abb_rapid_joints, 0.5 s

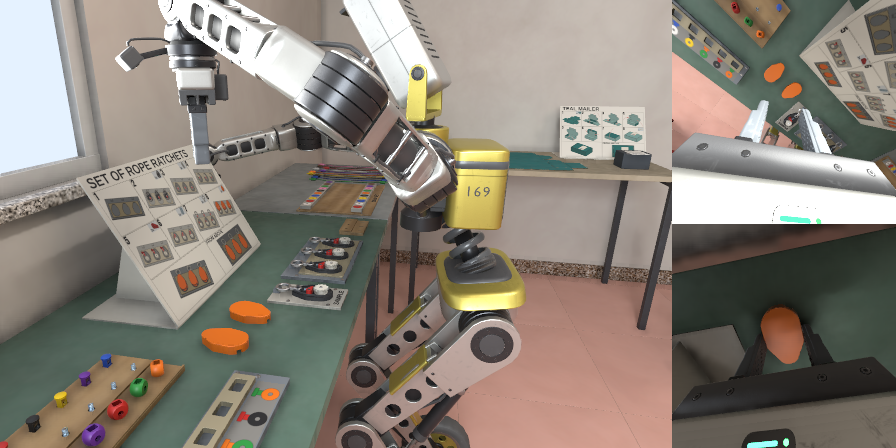R joints 93 17 -107 49 -77 80 -149, 596 -170 16, 0 0 -100, -2 -100 0, 49. L joints 143 56 -112 90 -61 113 60, 390 330 313, 0 0 -100, 44 -90 0, 44. Torso joints 286. Base. Camera 104 984 425, 12 -94 -31, -99 -12 0
T_ROB_R: MoveAbsJ [92.9,17.5,-106.5,48.5,-77.5,80.4,-149.1], vmax, fine, tool0;
T_ROB_R: g_MoveTo 49.2;
T_ROB_L: MoveAbsJ [143.3,56.5,-112.2,90.0,-61.3,113.2,59.7], vmax, fine, tool0;
T_ROB_L: g_MoveTo 43.9;
Set_torso [286.3];
Set_base [0.0,0.0,0.0];

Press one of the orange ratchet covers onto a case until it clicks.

T_ROB_R: MoveAbsJ [100.0,24.1,-105.7,60.0,-76.3,84.8,-135.1], vmax, fine, tool0;
T_ROB_R: g_MoveTo 39.2;
T_ROB_L: MoveAbsJ [143.4,56.5,-112.2,90.1,-61.2,113.2,59.8], vmax, fine, tool0;
Set_base [-0.1,0.0,0.0];
